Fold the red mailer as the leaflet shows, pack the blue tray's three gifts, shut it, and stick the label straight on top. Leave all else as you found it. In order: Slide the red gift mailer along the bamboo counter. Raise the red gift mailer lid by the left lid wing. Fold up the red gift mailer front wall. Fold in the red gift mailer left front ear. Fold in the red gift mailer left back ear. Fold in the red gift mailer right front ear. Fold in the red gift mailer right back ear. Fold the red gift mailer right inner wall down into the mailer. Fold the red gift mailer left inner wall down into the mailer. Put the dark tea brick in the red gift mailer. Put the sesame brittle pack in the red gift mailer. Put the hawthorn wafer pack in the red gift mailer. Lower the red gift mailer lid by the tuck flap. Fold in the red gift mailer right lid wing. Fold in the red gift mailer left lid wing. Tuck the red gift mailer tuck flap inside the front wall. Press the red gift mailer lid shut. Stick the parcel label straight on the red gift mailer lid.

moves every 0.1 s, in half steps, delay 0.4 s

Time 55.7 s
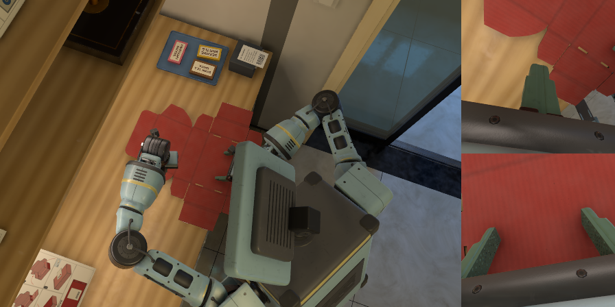C570 R510894375441578519531500595099e601827410 L456855358504600500600496501000e442794282

L520448498522522490540
L534460491532530487540
L522480490521520492535
L508494498507506497500
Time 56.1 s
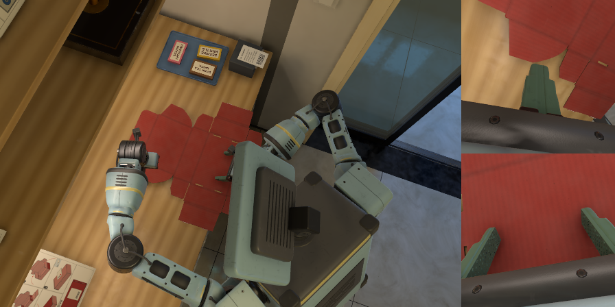C570 R510894375441578519531500595099e601827410 L443859363511599513599491487000e439799279

L502500504
hold
hold
hold
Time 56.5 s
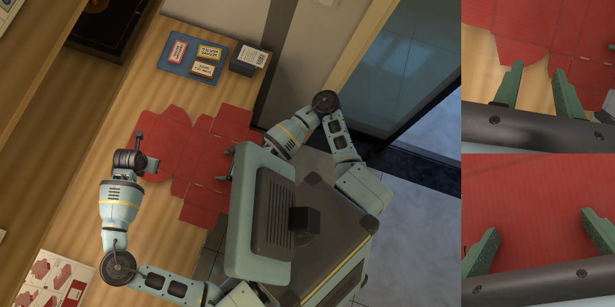C570 R510894375441578519531500595099e601827410 L448850361520594527595488469043e436800270

hold
hold
L497504501
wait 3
L489540510491490504531
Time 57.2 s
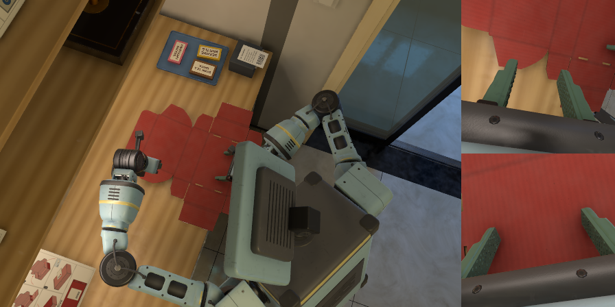C570 R510894375441578519531500595099e600827410 L448850362521594527594488469049e436800270

L478580517479480508500
L477596519475476510500e520518559
L477592519474474512500
L475590517475474513500
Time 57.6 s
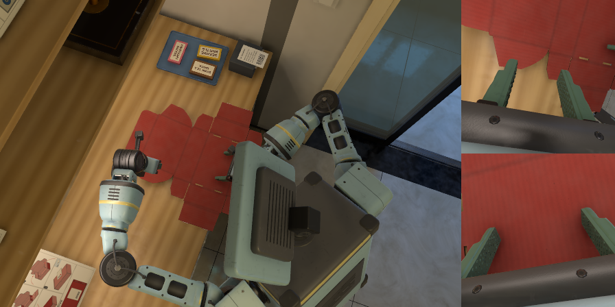C570 R510894375441578519531500595099e600827410 L447851362520594527595488470049e436800270

L479590515477478511500
L486576510483484508500
L494558506492490505500
L502544501e509516512
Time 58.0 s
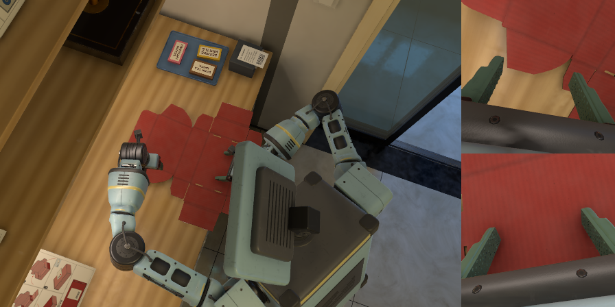C570 R510894375441578519531500595099e600827410 L443872366509599510599492490080e440804282

L507534497
L511516497
L515504495500500500490
L512480496500502500500
